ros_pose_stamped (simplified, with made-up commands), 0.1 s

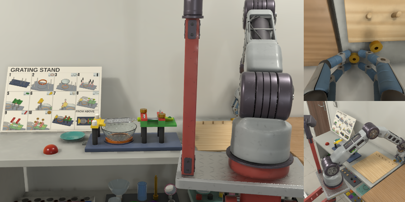R 988 -45 862, 17 4 -99, -19 98 0, 17, tips 19 -16 147, 18 17 147, -18 17 146, -18 -16 146. Base. Camera -589 170 1281, 96 14 -22, 15 -99 0
pose: {position: {x: 0.9878, y: -0.0454, z: 0.8624}, orientation: {x: -0.095, y: 0.992, z: 0.011, w: 0.086}}
gripper: {position: 0.0170}
thumb: {thumb_x: 0.0188, thumb_y: -0.0161, thumb_z: 0.1465}
index: {index_x: 0.0184, index_y: 0.0169, index_z: 0.1469}
middle: {middle_x: -0.0184, middle_y: 0.0166, middle_z: 0.1464}
ring: {ring_x: -0.0184, ring_y: -0.0164, ring_z: 0.1464}
base: {forward: 0.0000, left: 0.0000, turn_left: 0.000}

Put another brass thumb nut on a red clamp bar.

pose: {position: {x: 0.9872, y: -0.0456, z: 0.8583}, orientation: {x: -0.095, y: 0.992, z: 0.011, w: 0.086}}
gripper: {position: 0.0164}
thumb: {thumb_x: 0.0188, thumb_y: -0.0151, thumb_z: 0.1465}
index: {index_x: 0.0184, index_y: 0.0158, index_z: 0.1469}
ring: {ring_x: -0.0184, ring_y: -0.0166, ring_z: 0.1461}
